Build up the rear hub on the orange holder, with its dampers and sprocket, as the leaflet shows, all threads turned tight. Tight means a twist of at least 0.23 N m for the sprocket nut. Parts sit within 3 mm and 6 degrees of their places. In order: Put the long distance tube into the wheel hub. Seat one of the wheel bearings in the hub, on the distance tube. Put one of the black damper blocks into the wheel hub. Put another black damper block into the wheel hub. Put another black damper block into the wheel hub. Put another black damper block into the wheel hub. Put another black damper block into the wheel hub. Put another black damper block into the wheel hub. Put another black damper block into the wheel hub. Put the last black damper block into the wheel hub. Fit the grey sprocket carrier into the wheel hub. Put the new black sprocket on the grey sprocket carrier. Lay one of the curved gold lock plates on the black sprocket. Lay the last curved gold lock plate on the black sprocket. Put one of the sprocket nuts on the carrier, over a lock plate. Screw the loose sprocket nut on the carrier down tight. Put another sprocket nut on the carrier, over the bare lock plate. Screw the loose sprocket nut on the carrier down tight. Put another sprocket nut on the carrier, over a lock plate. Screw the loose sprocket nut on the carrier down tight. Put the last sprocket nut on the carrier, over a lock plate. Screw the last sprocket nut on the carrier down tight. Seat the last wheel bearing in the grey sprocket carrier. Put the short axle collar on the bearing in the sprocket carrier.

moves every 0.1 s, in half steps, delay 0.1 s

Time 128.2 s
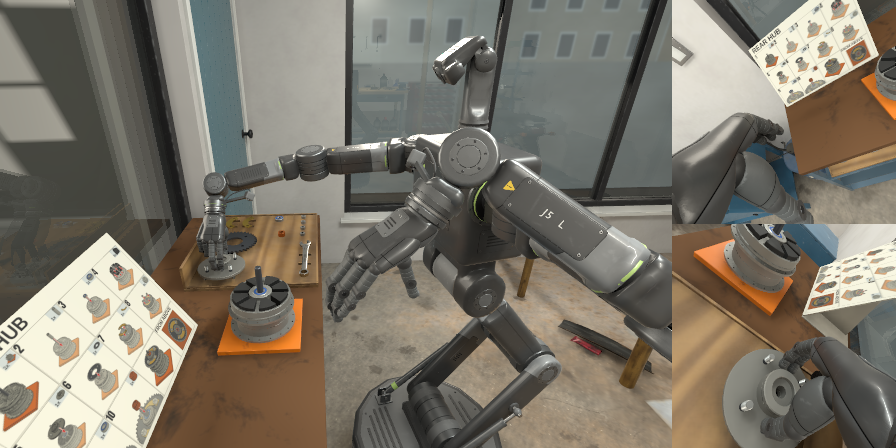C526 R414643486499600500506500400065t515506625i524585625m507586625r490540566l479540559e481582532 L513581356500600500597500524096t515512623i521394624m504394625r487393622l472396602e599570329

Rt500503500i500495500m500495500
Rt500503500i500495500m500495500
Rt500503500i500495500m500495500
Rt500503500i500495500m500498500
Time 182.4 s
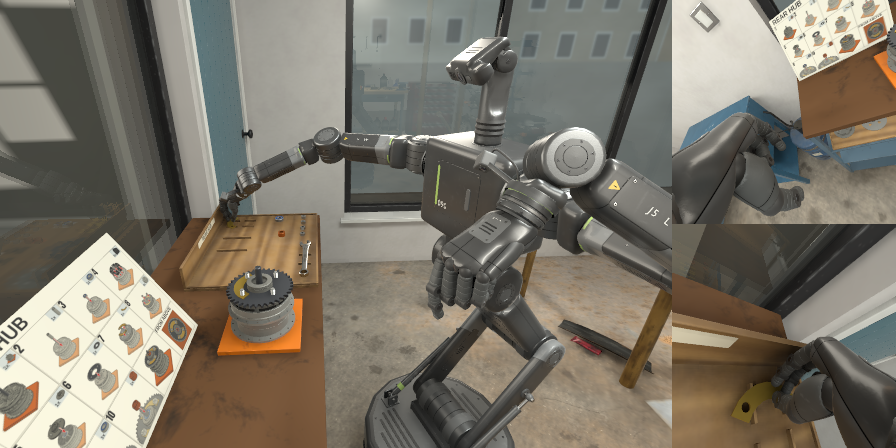C526 R398648571495598517416487553000t515539624i524556626m506550623r490540563l479539557e494575561 L542581352500600501592500538033t515486624i515420625m506457574r490460566l479461560e629571337

hold
Rr500500497l500500498
Rl500500498
Rr500501497l500500498
hold
R502500499t501509497i498492497r500501498l500501499
R503496501t501508497i498493497m500501500r500501498
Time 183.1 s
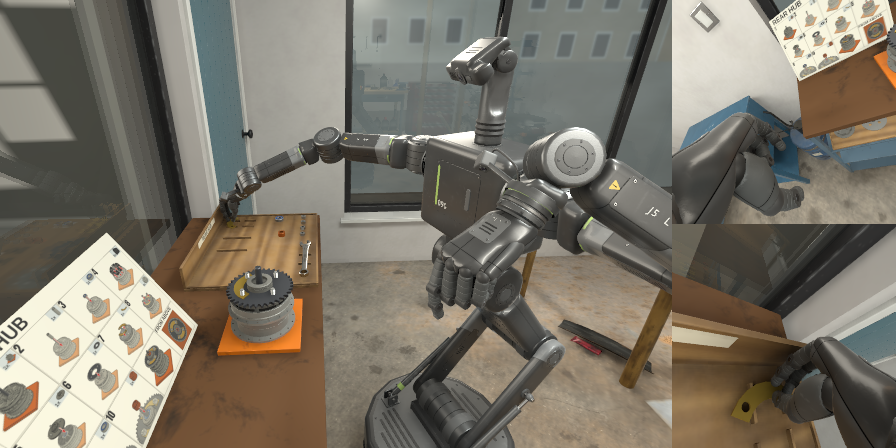C526 R398648571495598517416487553000t515539624i524556626m505549623r490541558l479540552e494575561 L542581352500600501592500538033t515486624i515420625m506457574r490460566l479461560e629571337

R503488501t501507497l500501499
R503476501t501506498i498493498r500501499l500501499
R504462496r499501499
R509440482500498500500t501505498i499494498m501501500
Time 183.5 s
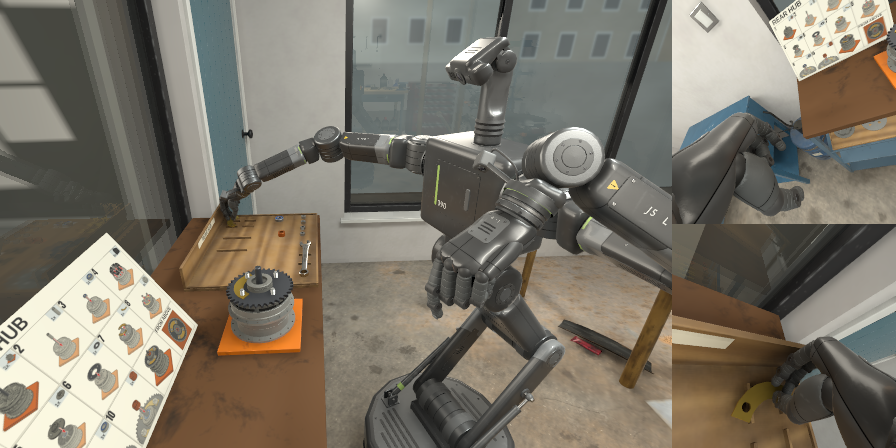C526 R398645571495598517416487553000t514538623i524556626m505550623r490542556l478541551e495573563 L542581352500600501592500538033t515486624i515420625m506457574r490460566l479461560e629571337

R514422462500492500500
R525428429500478500500r500501500
R538448402500462500500e530470538
R544464391499446498500e533478539 Le497500499
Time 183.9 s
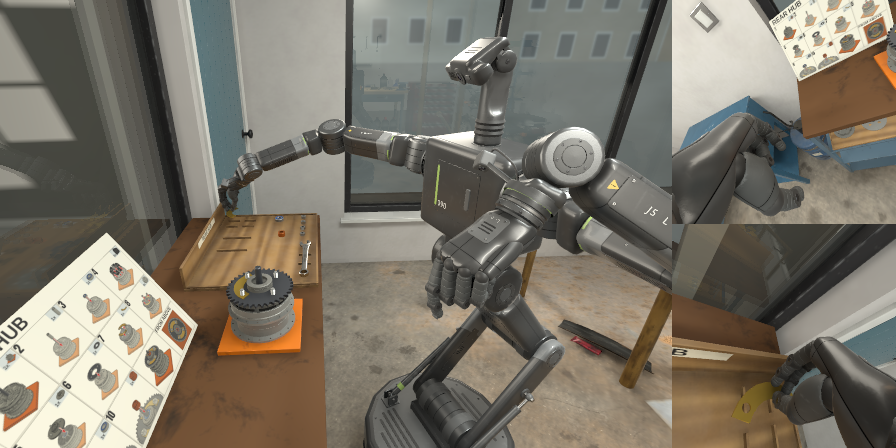C526 R402632561493598517411487544000t514538623i524555626m506551623r490543556l478542551e500567570 L542581352500600501592500538033t515486624i515420625m506457574r490460566l479461560e629571337

R544468391499436498500t501505499e534486537
R544476395499430498500m500500501e530498532
R540472393498428501500e527496527
R541474394497428499500e518498518
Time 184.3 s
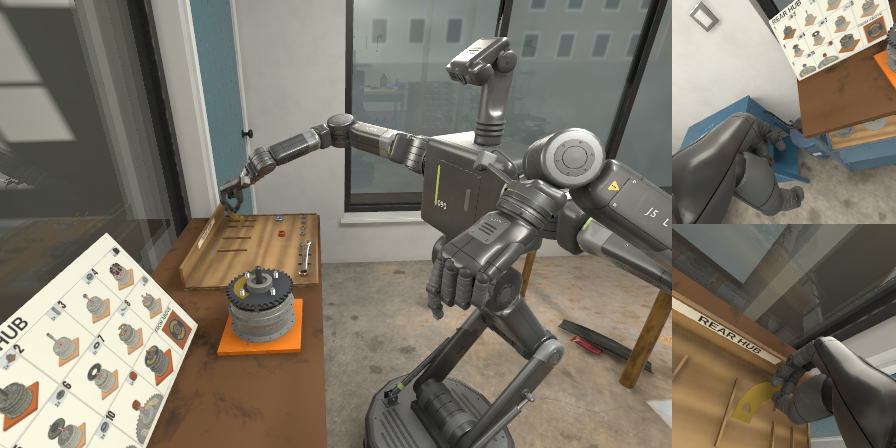C526 R410626540487598513401487502001t514538624i524555626m506551624r490543556l478542551e506565576 L542581352500600501592500538033t515486624i515420625m506457574r490460566l479461560e629571337

R541474394497428499500e508496507
R540472393497426499500e503492501
R540472393498426501500e495492494
R537472396498428501500e486492485
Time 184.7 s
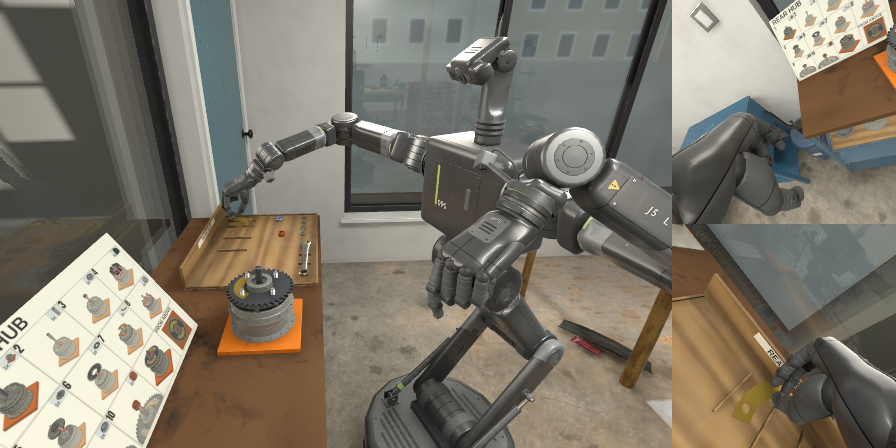C526 R419621518483598504412487454001t514538624i524555626m506551624r490543556l478542551e507564577 L542581352500600501592500538033t515486624i515420625m506457574r490460566l479461560e629571337

R538474393499426498500
R538474393499426498500
R536474394497428499500
R536474394497428499500
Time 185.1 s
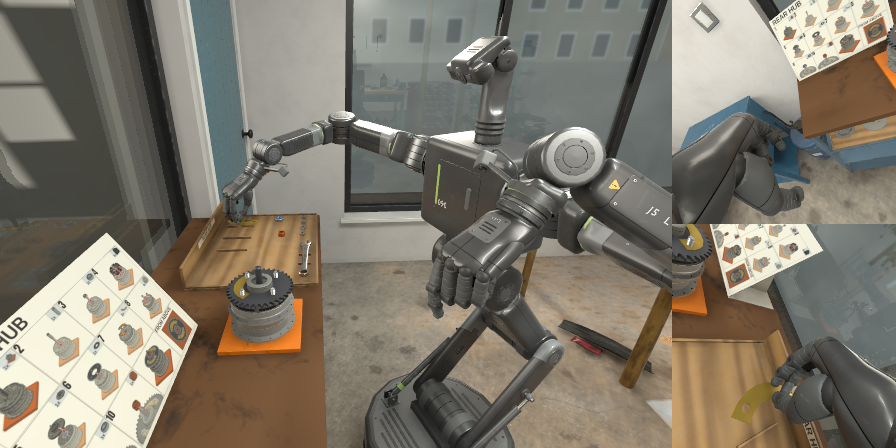C526 R427616497483599496445487417001t514538624i524555626m506551624r490543556l478542551e502563571 L542581352500600501592500538033t515486624i515420625m506457574r490460566l479461560e629571337

R536474394497428499500
R538474393499428498500e449504429
R538474393499428498500e449500416
R540472393499426498500e452500405
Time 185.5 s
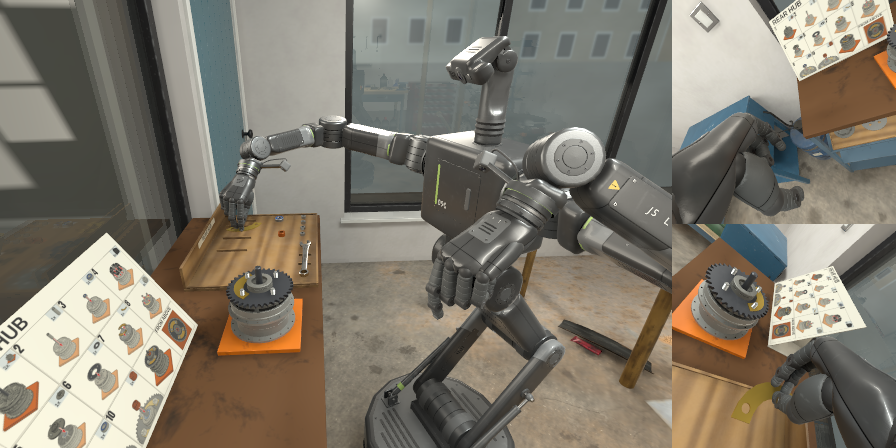C526 R435611476488599488491487401001t514538624i524555626m506551624r490543556l478542551e492564557 L542581352500600500592500538033t515486624i515420625m506457574r490460566l479461560e629571337

R540476397499428498500e453504394
R547480398500428500500e460504390 Le500496500
R554488403500430500500e470502387
R563490403498428501500e475502378
